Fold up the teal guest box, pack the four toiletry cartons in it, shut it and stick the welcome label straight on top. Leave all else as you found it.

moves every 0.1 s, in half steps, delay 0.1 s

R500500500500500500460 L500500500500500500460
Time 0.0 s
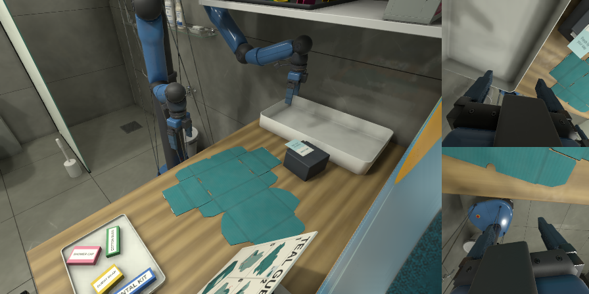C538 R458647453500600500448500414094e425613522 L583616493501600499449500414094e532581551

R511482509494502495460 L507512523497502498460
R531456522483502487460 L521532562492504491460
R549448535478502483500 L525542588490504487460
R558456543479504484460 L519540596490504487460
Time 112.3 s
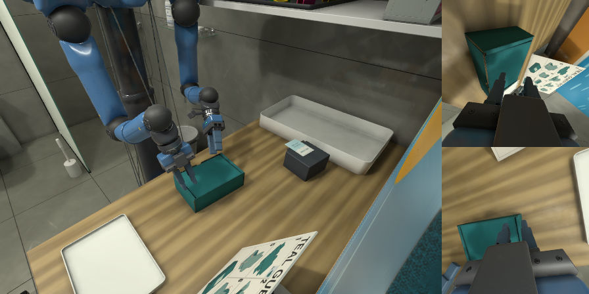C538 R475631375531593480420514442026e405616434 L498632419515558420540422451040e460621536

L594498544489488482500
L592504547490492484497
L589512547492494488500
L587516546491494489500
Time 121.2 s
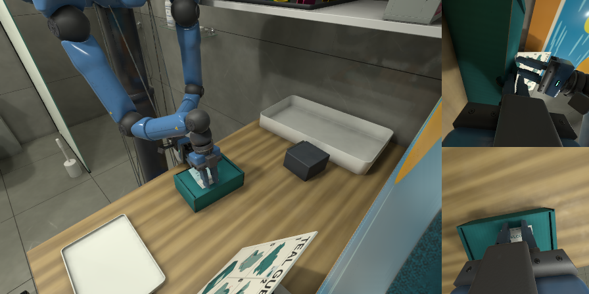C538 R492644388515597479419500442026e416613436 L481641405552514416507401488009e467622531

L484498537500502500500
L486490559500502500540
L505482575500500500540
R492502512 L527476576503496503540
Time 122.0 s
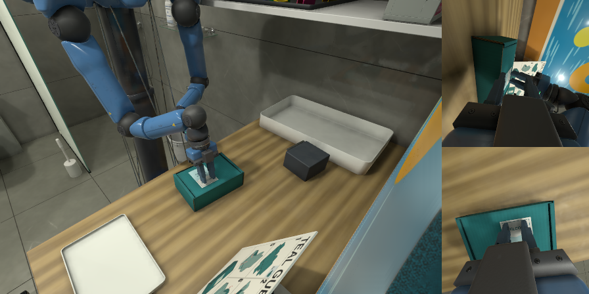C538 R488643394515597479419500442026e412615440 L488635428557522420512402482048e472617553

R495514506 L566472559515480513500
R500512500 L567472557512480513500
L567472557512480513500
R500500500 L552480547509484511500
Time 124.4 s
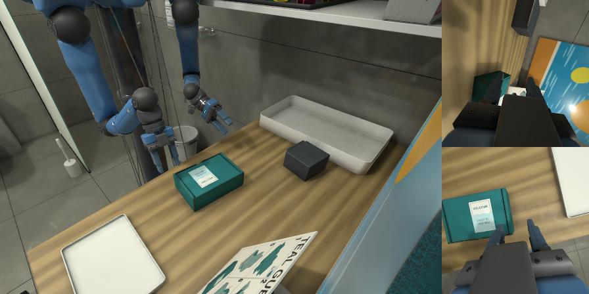C538 R455627392525591466419501441050e389621450 L509625448567542438531409472050e461613562

R431462470488500492500
R447470476491502495500
R476486488
R497498497
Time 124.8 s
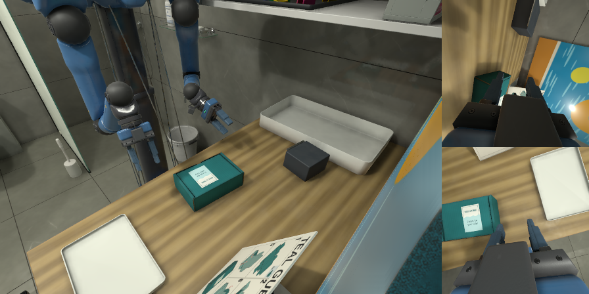C538 R442620386530586459419501442050e383622453 L508625448567542438531409472050e461613562

hold
hold
hold
hold
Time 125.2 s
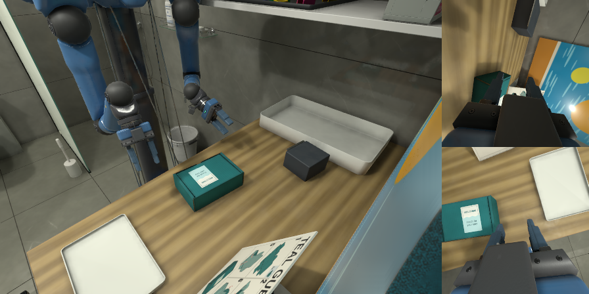C538 R443620386529587459419500442050e383622453 L509626448567542438531409472050e461613562

hold
R499500502
hold
hold
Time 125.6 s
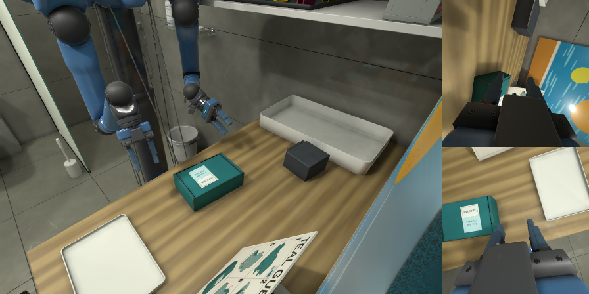C538 R442620386529587459419500442050e383622453 L509625448567542438531409472050e461613562

R500498500
hold
hold
hold
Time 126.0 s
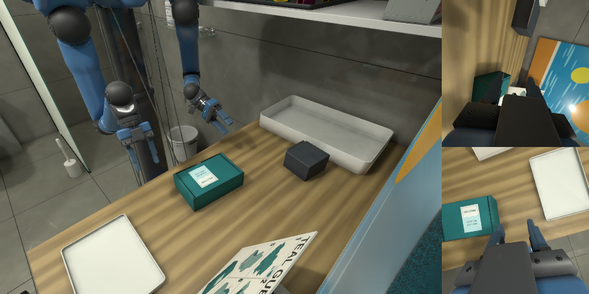C538 R442620386529587459419500442050e383622453 L509625448567542438531409472050e461613562

hold
hold
hold
hold
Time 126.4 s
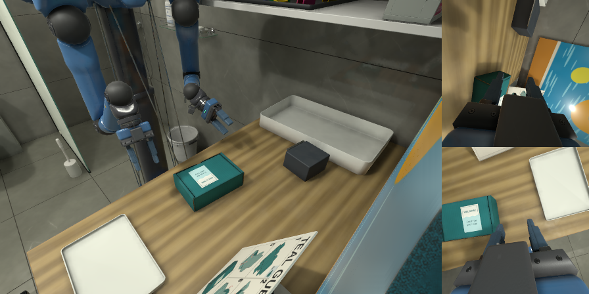C538 R442620386529587459419500442050e383622453 L509625448567542438531409472050e461613562

done
